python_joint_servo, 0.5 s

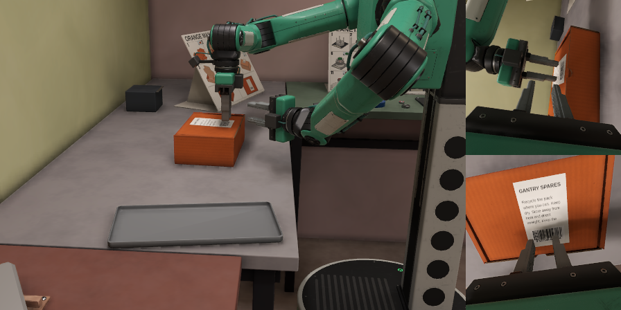R joints 74 -1 -82 85 73 -96 84, 514 145 104, -1 2 -100, 0 -100 -2, 30. L joints 68 75 -122 136 -78 -46 42, 435 208 130, 80 -60 -3, -3 1 -100, 30. Torso joints 648. Base. Camera 333 1535 465, 11 -94 -32, -99 -12 1
right.servo_j([1.286, -0.013, -1.433, 1.491, 1.279, -1.667, 1.466])
right.gripper.move(0.030)
left.servo_j([1.180, 1.313, -2.138, 2.368, -1.367, -0.807, 0.728])
left.gripper.move(0.030)
torso.move(0.648)
base.move(0.000, 0.000, 0.000)

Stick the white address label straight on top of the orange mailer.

right.servo_j([1.260, -0.014, -1.450, 1.493, 1.258, -1.650, 1.472])
left.servo_j([1.180, 1.312, -2.137, 2.367, -1.367, -0.807, 0.729])
